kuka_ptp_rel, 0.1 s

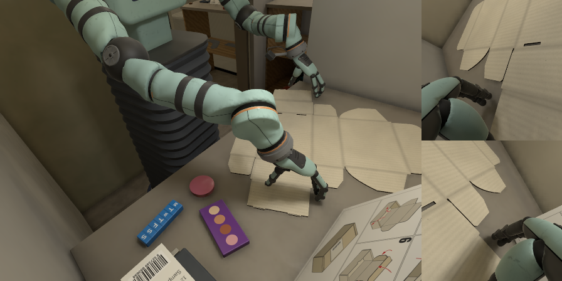R joints 52 19 -23 38 59 -60 3, 631 -211 864, -10 -4 -99, 93 36 -11, 81, tips 13 -10 103, 18 89 104, 3 90 105. L joints 24 25 -29 94 39 -90 55, 484 188 865, -9 13 -99, -99 10 11, 81, tips 13 10 103, 18 -89 104, 3 -90 105. Torso joints 356. Base. Camera 745 -544 1286, -55 55 -63, 77 63 -12

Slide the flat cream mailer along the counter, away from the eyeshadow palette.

R: PTP_REL {A1 0.08, A2 -0.24, A3 0.00, A4 -0.98, A5 0.04, A6 0.81, A7 -0.83}
L: PTP_REL {A1 -0.09, A2 -0.08, A3 -0.30, A4 -0.71, A5 -0.55, A6 0.99, A7 -0.24}
